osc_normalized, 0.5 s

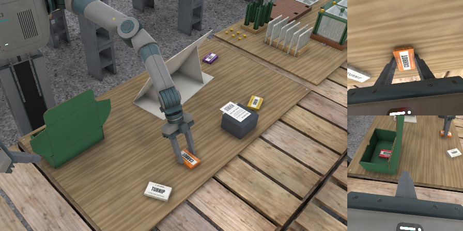R 692 -192 152, -10 70 -71, 99 13 0, 0. L 908 309 20, 40 4 -92, -9 100 0, 55. Base. Camera 1588 -306 1083, -57 46 -68, 61 79 2

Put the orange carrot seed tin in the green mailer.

[0.000, 0.000, 0.000, 0.000, 0.000, 0.000, 1.00, -0.345, -0.101, 0.387, -0.009, 0.017, 0.001, 0.30, 0.000, 0.000, 0.000]
